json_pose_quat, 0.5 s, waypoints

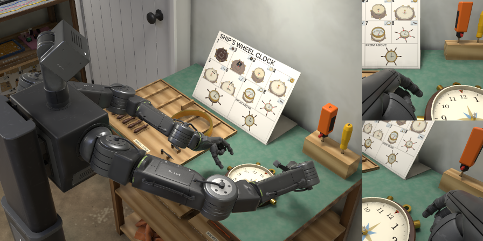R 557 -444 889, -15 45 -88, 95 31 0, 46, tips 12 0 105, 13 79 106, 5 37 62, -8 34 55, -18 33 50. L 496 -258 888, 19 -61 -77, -95 -30 0, 45, tips 13 0 104, 13 -79 105, 6 -37 62, -9 -33 55, -18 -33 50. Base. Camera -447 -1073 2054, 52 58 -63, 74 -67 -1
{"right": {"position": [0.557, -0.444, 0.889], "rotation": [0.197, -0.571, -0.784, -0.143], "gripper": 0.046, "thumb": [0.012, 0.000, 0.105], "index": [0.013, 0.079, 0.106], "middle": [0.005, 0.037, 0.062], "ring": [-0.008, 0.034, 0.055], "little": [-0.018, 0.033, 0.050]}, "left": {"position": [0.496, -0.258, 0.888], "rotation": [0.201, 0.760, -0.554, 0.273], "gripper": 0.045, "thumb": [0.013, 0.000, 0.104], "index": [0.013, -0.079, 0.105], "middle": [0.006, -0.037, 0.062], "ring": [-0.009, -0.033, 0.055], "little": [-0.018, -0.033, 0.050]}, "base": [0.000, 0.000, 0.000]}

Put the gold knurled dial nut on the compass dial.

{"right": {"thumb": [0.013, 0.000, 0.105], "middle": [0.005, 0.037, 0.063], "little": [-0.018, 0.033, 0.049]}, "left": {"position": [0.496, -0.259, 0.888], "thumb": [0.012, 0.000, 0.104], "index": [0.013, -0.078, 0.105], "ring": [-0.009, -0.034, 0.055]}, "base": [-0.010, -0.055, 0.029]}
